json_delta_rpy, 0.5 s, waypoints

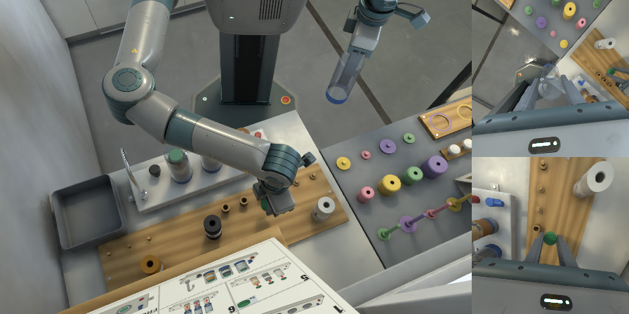R 643 36 70, -2 0 -100, 92 38 -2, 33. L 374 216 286, 0 0 -100, 94 -34 0, 57. Base. Camera 933 -56 964, -43 1 -90, -1 100 1

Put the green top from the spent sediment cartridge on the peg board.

{"right": {"position": {"x": 17.9, "y": 6.2, "z": -54.0}, "rotation": {"roll": 0.0, "pitch": -1.2, "yaw": 0.0}, "grip": 0.19}, "left": {"position": {"x": 0.1, "y": 0.0, "z": -0.3}, "rotation": {"roll": -0.2, "pitch": 0.2, "yaw": -0.3}, "grip": 0.36}, "base": {"forward": -0.1, "left": -0.3, "turn_left": 0.0}}
